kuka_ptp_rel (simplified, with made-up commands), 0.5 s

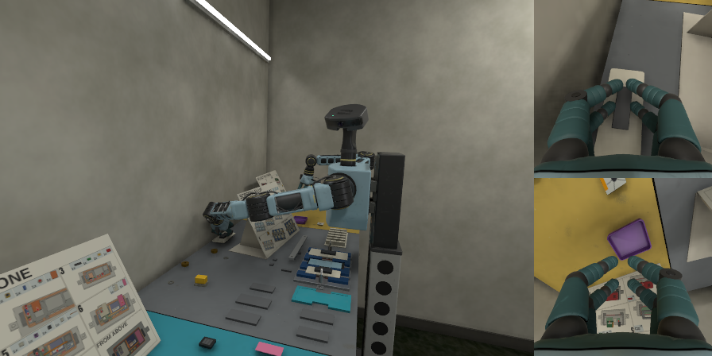R joints 66 120 -64 127 96 -79 -54, 313 -481 162, 16 -8 -98, 43 90 0, 12, tips 19 -14 131, 19 14 131, -19 14 131, -19 -14 131. L joints 76 12 -93 43 134 -50 16, 625 -38 45, 11 -76 -65, -99 -14 0, 3, tips 19 11 129, 19 -8 127, -19 -18 130, -19 18 130. Torso joints 644. Base. Camera 7 1220 521, 30 -94 -15, -95 -31 2

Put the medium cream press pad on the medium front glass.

R: PTP_REL {A1 0.01, A2 -0.03, A3 0.02, A4 -0.10, A5 0.04, A6 -0.04, A7 -0.08}
R: GRIP(11.4)
L: PTP_REL {A1 1.68, A2 11.99, A3 -0.30, A4 8.34, A5 2.10, A6 -3.18, A7 -2.62}
L: GRIP(2.3)
